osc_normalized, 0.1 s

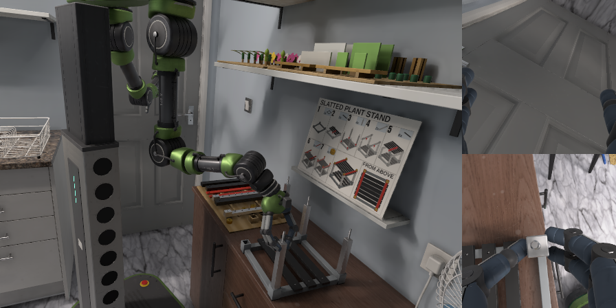R 162 -678 983, -22 -48 -85, -92 40 2, 15, tips 0 -17 145, 12 15 146, -12 15 146. L 531 686 1111, 33 34 -88, -94 6 -33, 126, tips 0 75 145, 12 -74 147, -12 -74 147. Base. Camera -440 -1066 1471, 66 68 -32, 73 -67 8

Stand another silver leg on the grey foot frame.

[0.001, 0.001, -0.046, 0.000, 0.000, 0.000, 1.00, 0.000, 0.000, 0.000, 0.000, 0.000, 0.000, 0.000, 0.000, 0.000, 0.000, 0.000, 0.000, 0.000, 0.000, 0.000, -1.00, 0.000, 0.000, 0.000, 0.000, 0.000, 0.000, 0.000, 0.000, 0.000, 0.000, 0.000, 0.000]
